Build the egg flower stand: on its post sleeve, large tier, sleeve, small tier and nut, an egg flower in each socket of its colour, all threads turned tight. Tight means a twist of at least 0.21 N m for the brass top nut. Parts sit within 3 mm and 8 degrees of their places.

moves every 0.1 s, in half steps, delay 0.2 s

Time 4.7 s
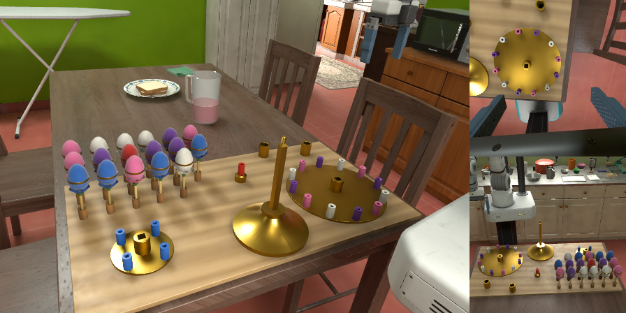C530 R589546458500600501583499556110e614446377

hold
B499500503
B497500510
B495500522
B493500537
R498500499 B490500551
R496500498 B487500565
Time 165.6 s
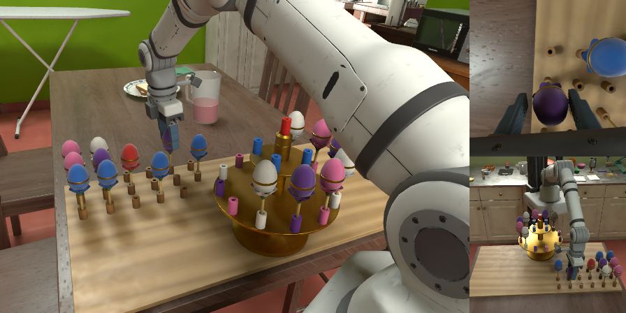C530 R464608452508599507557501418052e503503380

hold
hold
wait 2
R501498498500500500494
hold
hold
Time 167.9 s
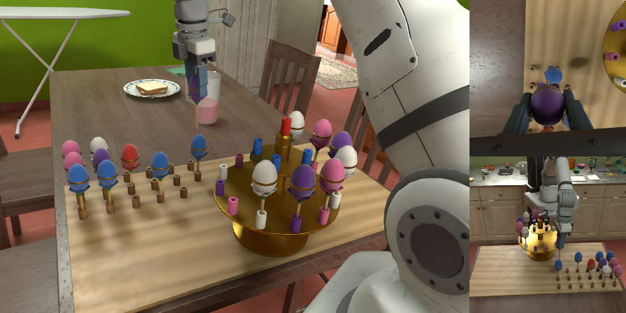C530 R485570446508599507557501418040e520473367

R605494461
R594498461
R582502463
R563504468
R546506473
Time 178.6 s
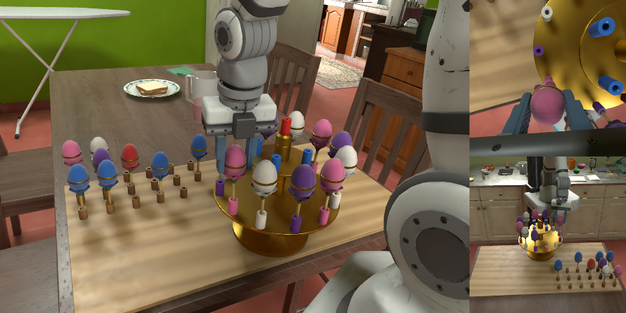C530 R505581381500599510597497525040e536447329

hold
hold
hold
hold
R500480500
R500454500
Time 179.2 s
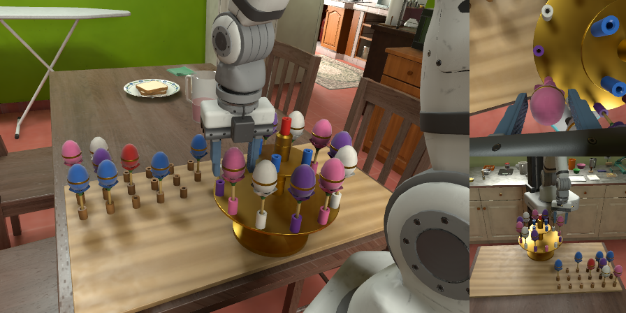C530 R505582381501599510597497525052e535448329

R495424502500502500500
R487408505500506500500
R466416514500508500500
R448440522500510500500
R443474522500510500500
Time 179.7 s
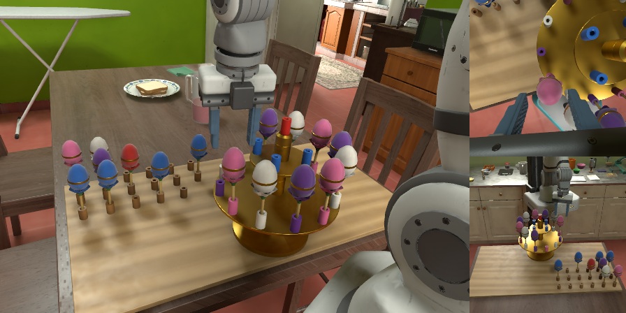C530 R503566381501599510597497522052e541445320

R449498520500510500500
R443512522499512502500
R430516529499514502500
R412520540499518502500
R402522544502520501500
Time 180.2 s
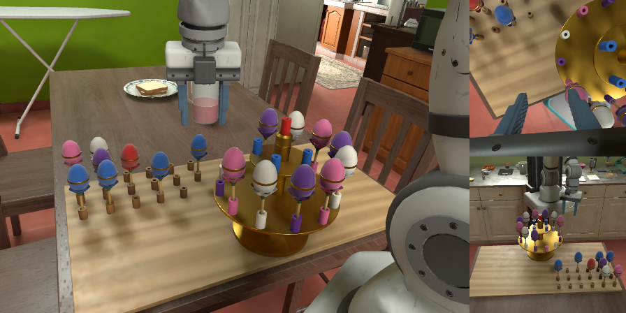C530 R489562387501599510599498512052e536446323

R399520545502520501500
R399518545501520503500
R400516548501522503500
R400514550501522503500
R400512550501522503500
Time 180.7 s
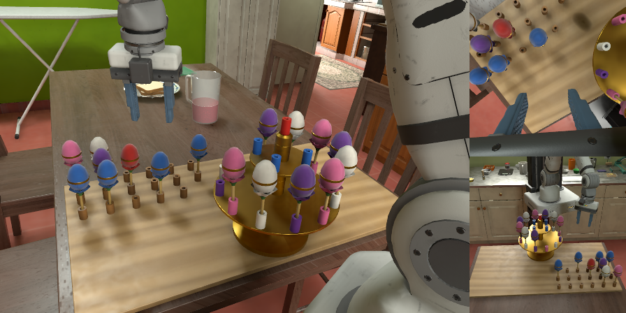C530 R464567398502599510600498495052e519455337

R401512550501520503500
R404510549501520503500
R409508547502520501500
R430504538502516501500
R447504530501510503500
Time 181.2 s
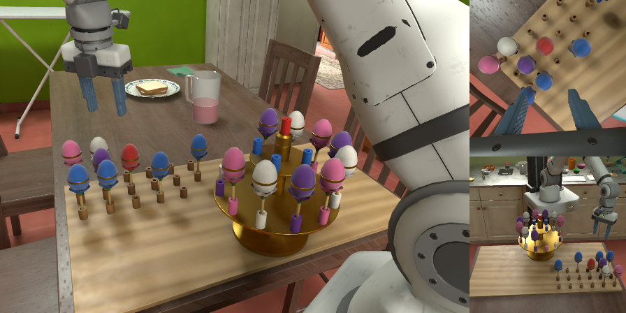C530 R439570411503599510597499476052e502470349

R447506530501510503500
R435516536502514501500
R425536541502516501500
R427558541502516501500
R441578532501514503500
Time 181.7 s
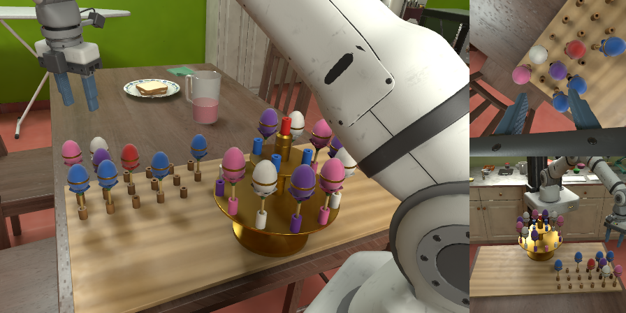C530 R422573420504599510593500464052e490485356

R460588523499510502500
R480574511
R491552505
R497526501502500501500
hold
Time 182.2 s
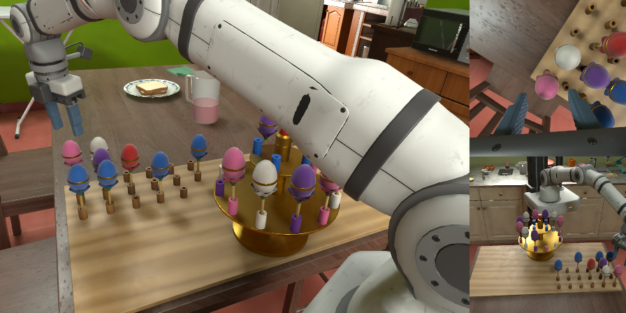C530 R412591426504599509590500456052e480511363

hold
hold
hold
R500514500
R500530500
R498550499
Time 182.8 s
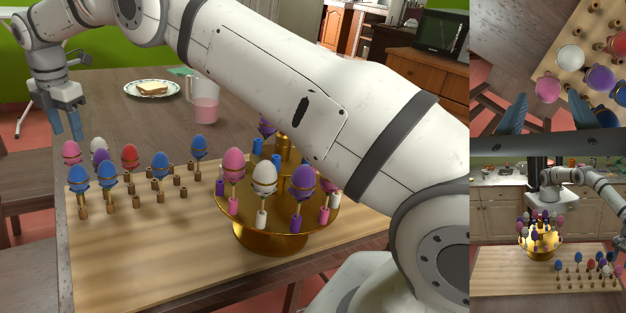C530 R411594426504599510590501456052e479512363

R498560499
R500554500
R500540500
R500518500
hold
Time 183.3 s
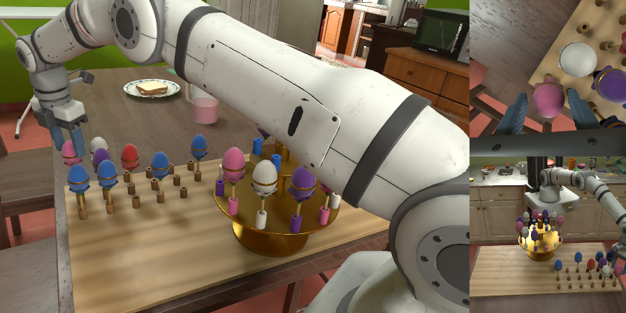C530 R411605426504599510590500456052e478519364

hold
R502500501500500500483
hold
R500500500
hold
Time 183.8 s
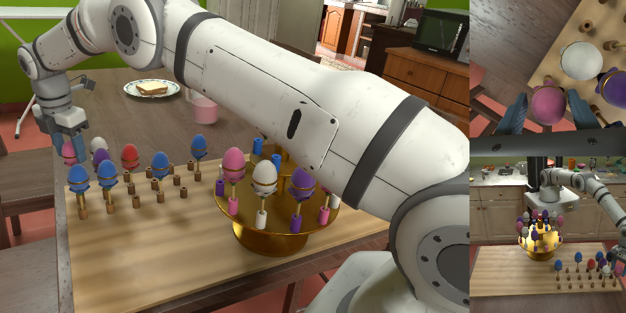C530 R411608426504599510590501456050e478520365

hold
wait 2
R501498498
R501496498
hold
hold
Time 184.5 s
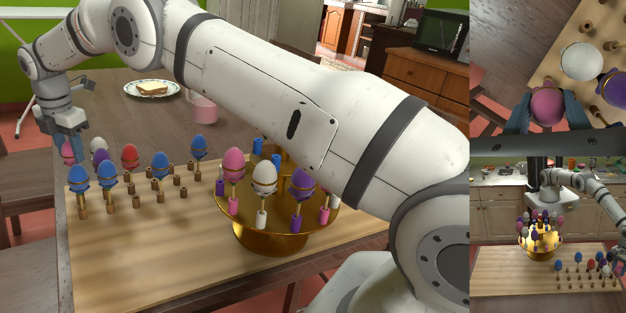C530 R411608426504599510590500456039e477520365

hold
R501488503
R502474505
R502448505
R503424503
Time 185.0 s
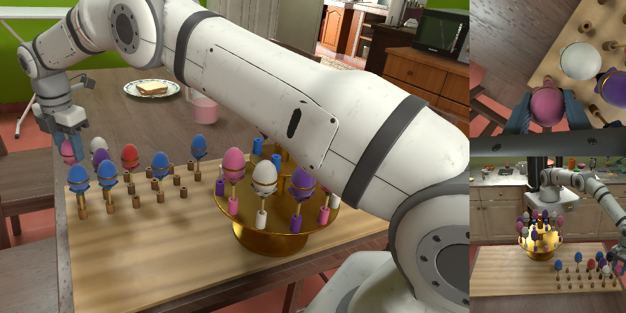C530 R411606426504599510590500456039e478520365

R506398500
R515386500
R533386498
R553396498
R574420498
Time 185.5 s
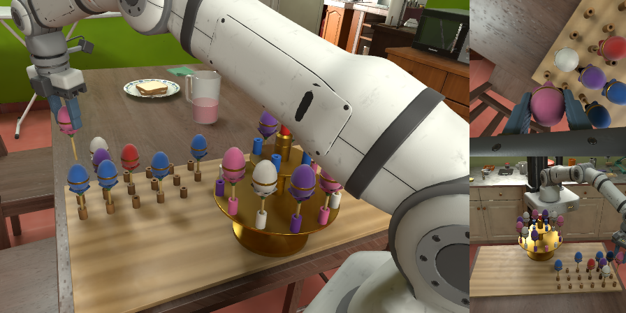C530 R413584427504599510590501456039e481509363

R585448498
R576476499
R563490500
R570498498
R593498499
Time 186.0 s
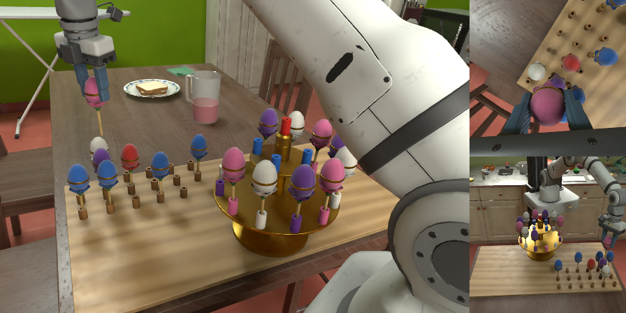C530 R431569426504599510590501456039e493486359

R612496496
R618494497
R619496495
R621496496
R621496496
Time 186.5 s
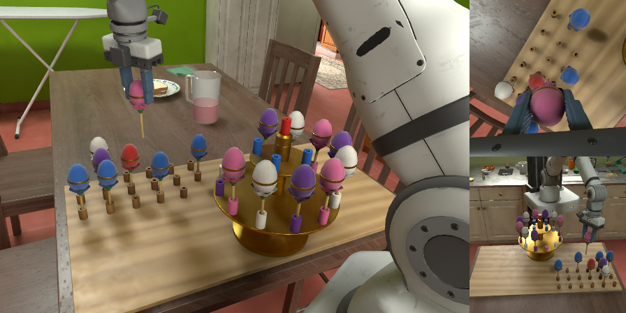C530 R456569426504599510590501457039e507472356

R617494494
R599494495
R580496494
R569498496
R571498495
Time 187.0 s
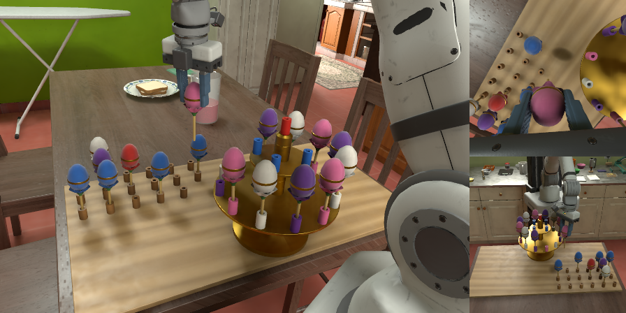C530 R484568425504599510590501456039e523461352

R587500494
R596504494
R578514495
R546518497
R518516499
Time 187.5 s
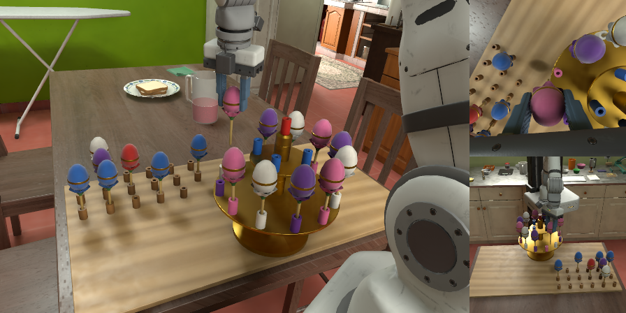C530 R505568423504599510590501456039e532456348

hold
hold
hold
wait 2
R501510498497500501500
R499522497497500503500
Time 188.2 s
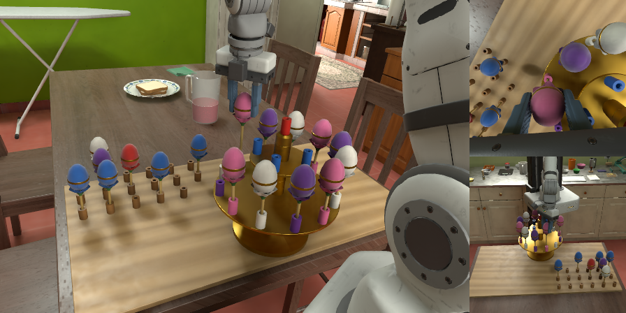C530 R509571423505599510590500456039e535456349

R500534500497500503500
R503538499500500504500
R503538497
R503534497503500503513
R503520499
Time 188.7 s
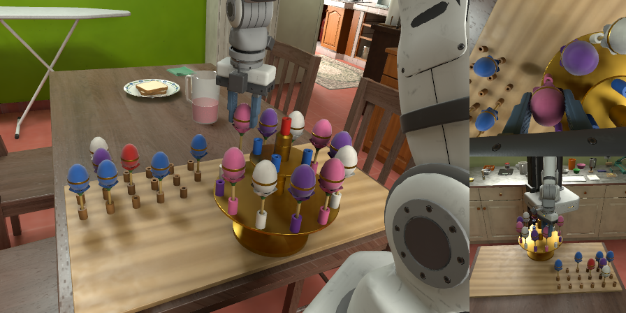C530 R509578423502600509590502457039e534458352

hold
hold
R500500500
hold
hold
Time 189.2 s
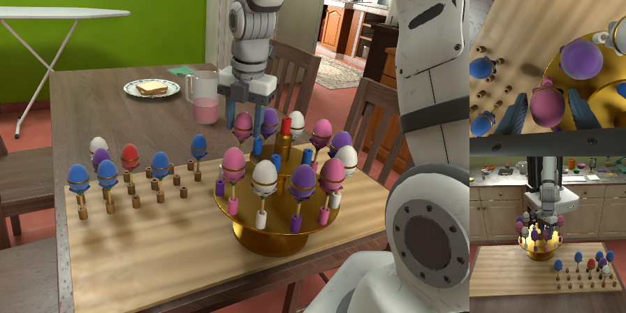C530 R510582423501600510590503457052e534459354

hold
R501478498
R500454500
R496424500
R492410499500498500500
R475424498
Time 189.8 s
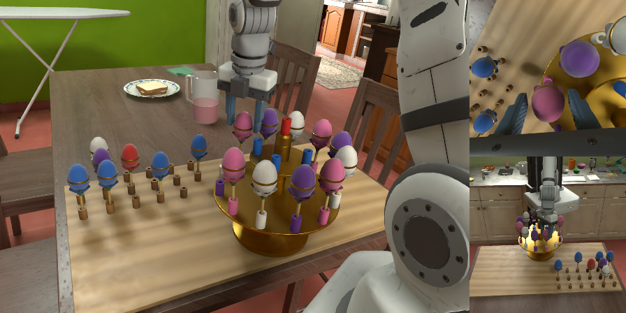C530 R510578423501600510590503457052e535457352

R458454498500496500500
R444482499
R440496499501496498500
R422502496501496498500
R402502496500494500500
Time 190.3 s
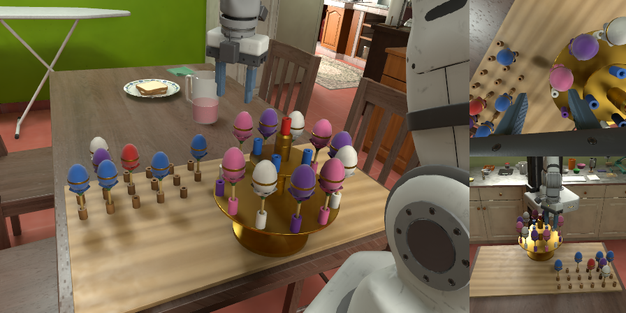C530 R502562422501600510591503458052e534454345

R387504497500494500500
R387504497500494500500
R388502495500494500500
R389502496500494500500
R400502496500494500500
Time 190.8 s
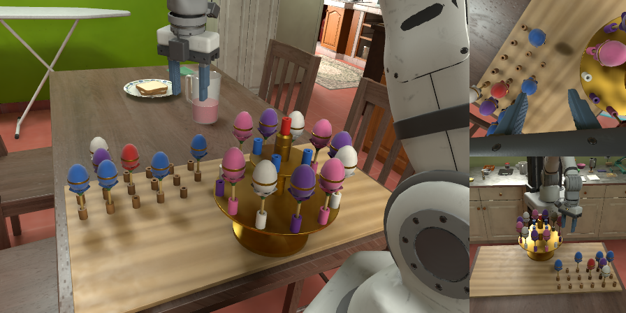C530 R478563421502599510593502463052e522459348

R415502495500494500500
R432502496500496500500
R441506495500496500500
R430520497502496501500
R415536495502494501500
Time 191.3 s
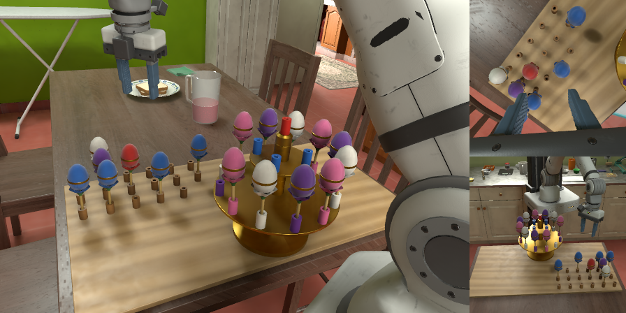C530 R454564420502599510594501467052e510467351

R415562495501494498500
R432584498501494498500
R455598499500496500500
R472598499
R487580499
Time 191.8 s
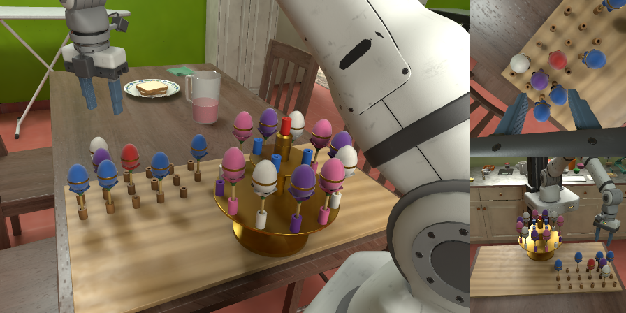C530 R435576419503599511596500471052e496479356

R496554500502498501500
R502526501
hold
hold
hold
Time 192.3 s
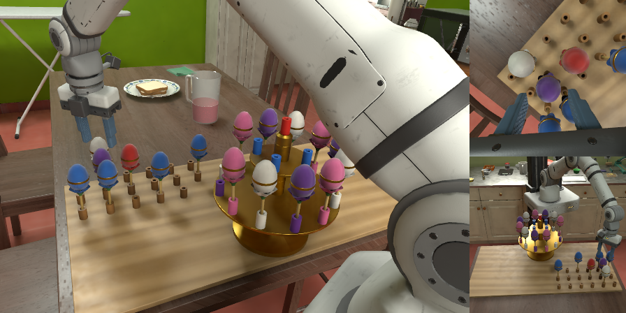C530 R431593419502599511596501473052e490488359

R498512499
R496530498498500499500
R496550500
R496560500
R498554499
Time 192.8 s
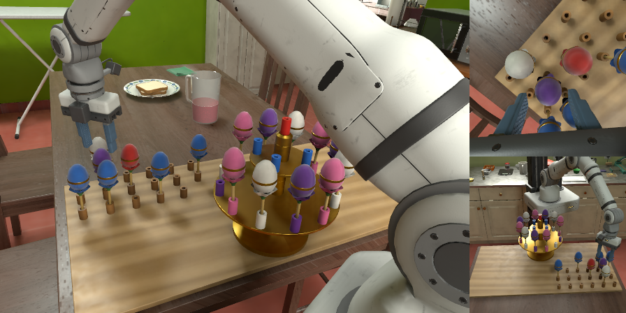C530 R431597419503599510596500473052e490490360

R500540500
R500518500
hold
R500500500
R500500500499500502483
